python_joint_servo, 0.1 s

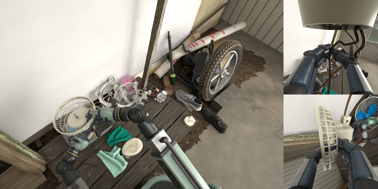R joints -1 115 42 37 -64 141, 639 -33 613, 70 55 -46, -35 -30 -89, 0, tips 0 7 138, 12 19 150, -12 19 150. L joints 0 79 123 106 -70 -3, 677 -53 477, 38 -90 20, -92 -34 21, 0, tips 0 6 147, 12 -6 148, -12 -3 148. Torso joints 19. Camera 250 83 1340, 36 -43 -82, -68 -72 8
right.servo_j([-0.009, 2.013, 0.042, 0.644, -1.117, 2.459])
right.gripper.move(0.000)
right.move_thumb(0.000, 0.007, 0.138)
right.move_index(0.012, 0.019, 0.150)
right.move_middle(-0.012, 0.019, 0.150)
left.servo_j([-0.004, 1.386, 0.123, 1.855, -1.222, -0.060])
left.gripper.move(0.000)
left.move_thumb(0.000, 0.006, 0.147)
left.move_index(0.012, -0.006, 0.148)
left.move_middle(-0.012, -0.003, 0.148)
torso.move(0.019)

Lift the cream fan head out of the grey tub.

right.servo_j([-0.007, 2.013, 0.041, 0.650, -1.110, 2.454])
right.move_thumb(0.000, 0.030, 0.117)
right.move_index(0.012, -0.015, 0.133)
right.move_middle(-0.012, -0.015, 0.133)
left.gripper.move(0.001)
left.move_thumb(0.000, -0.025, 0.127)
left.move_index(0.012, 0.020, 0.134)
left.move_middle(-0.012, 0.021, 0.133)
